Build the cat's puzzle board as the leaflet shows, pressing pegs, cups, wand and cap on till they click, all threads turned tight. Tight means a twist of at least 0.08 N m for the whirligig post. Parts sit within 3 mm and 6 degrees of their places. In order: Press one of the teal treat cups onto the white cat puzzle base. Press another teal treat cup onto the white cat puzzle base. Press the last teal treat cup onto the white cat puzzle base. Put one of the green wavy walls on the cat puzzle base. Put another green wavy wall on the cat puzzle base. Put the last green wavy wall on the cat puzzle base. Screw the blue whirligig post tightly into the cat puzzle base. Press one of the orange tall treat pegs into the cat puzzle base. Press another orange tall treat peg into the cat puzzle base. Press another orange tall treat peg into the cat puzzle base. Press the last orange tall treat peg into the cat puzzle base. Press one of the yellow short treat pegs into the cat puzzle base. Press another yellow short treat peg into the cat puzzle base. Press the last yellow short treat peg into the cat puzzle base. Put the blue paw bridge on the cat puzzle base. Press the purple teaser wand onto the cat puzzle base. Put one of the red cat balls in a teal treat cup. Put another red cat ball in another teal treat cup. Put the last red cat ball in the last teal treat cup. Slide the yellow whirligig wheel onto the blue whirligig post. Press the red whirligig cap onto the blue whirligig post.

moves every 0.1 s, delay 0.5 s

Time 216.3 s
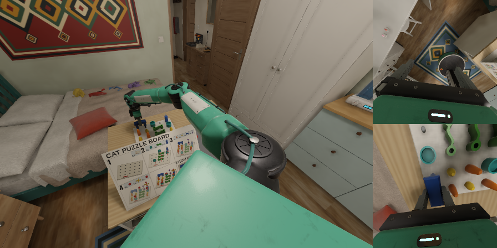C543 R416657419500600500542500409035e494574376 L338564203499600501557500582110e384530124 E445543

hold
R502500500
hold
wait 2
R501502500
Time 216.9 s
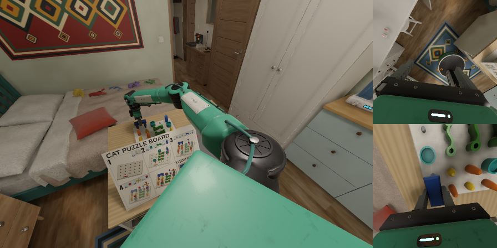C543 R416657419500600500542500409035e495574376 L338564203499600501557500582110e384530124 E445543

R501503500
R501503500
R501502500
R501502500
hold
